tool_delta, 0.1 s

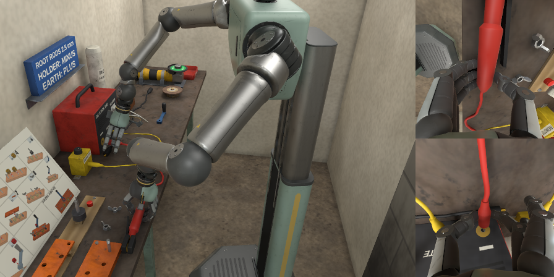R -374 850 1327, -27 95 -15, -2 -16 -99, 16, tips 0 -19 143, 23 78 145, 0 15 145, -23 78 145. L -207 877 927, -20 98 7, -98 -21 5, 26, tips 0 23 145, 23 -20 146, 0 -20 147, -23 -19 147. Base. Camera 900, 2 53 85, 100 -3 0

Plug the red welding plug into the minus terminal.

R492498502500500501485t500534479i500501500m500452463r500500500 L500500499500500500485t500479492i500511496m500513496r500510498 B500500500
